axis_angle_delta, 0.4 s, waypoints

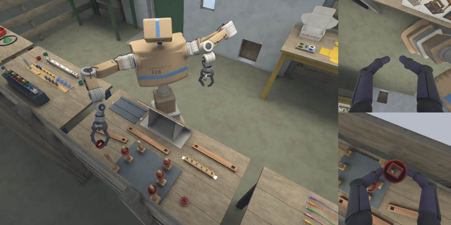R 549 -536 1170, 55 -27 -79, -46 -89 -2, 50, tips 0 -33 146, 0 34 146. L 307 260 1204, 2 4 -100, -53 -85 -5, 20, tips 0 19 146, 0 -18 147. Base. Camera 1230 -247 2200, -60 14 -79, 27 96 -4

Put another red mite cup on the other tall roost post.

right position: 5.3 1.8 -0.5; rotation: -0.35 -0.38 0.86 8.6; gripper: 3.5; thumb: 0.0 1.1 -0.3; index: 0.0 -1.7 -0.4
left position: 0.1 0.1 0.0; gripper: 2.1; thumb: 0.0 0.0 0.0; index: 0.0 0.0 0.0
base: 0.0 0.0 0.0
